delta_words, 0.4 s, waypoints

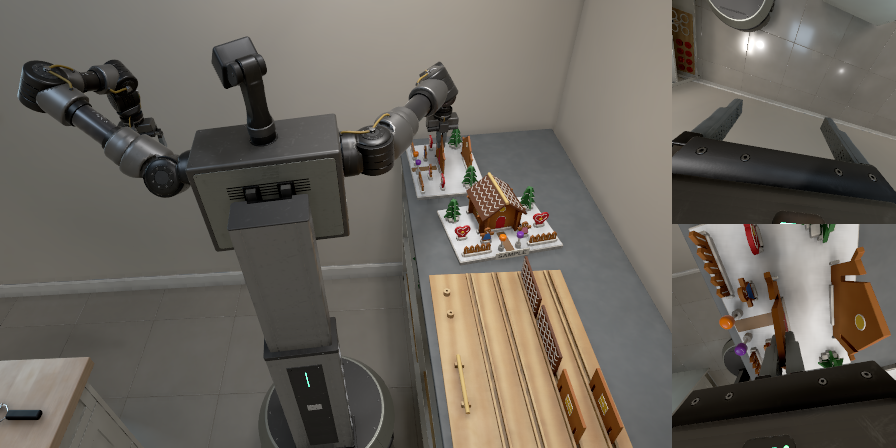R 295 1063 1574, 0 100 -1, 100 0 2, 7. L -712 856 1352, 0 100 0, -100 0 -7, 110. Base. Camera 1189, -7 67 74, 100 10 0

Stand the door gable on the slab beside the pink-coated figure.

R down 8 close 3 L right 0 B500500500
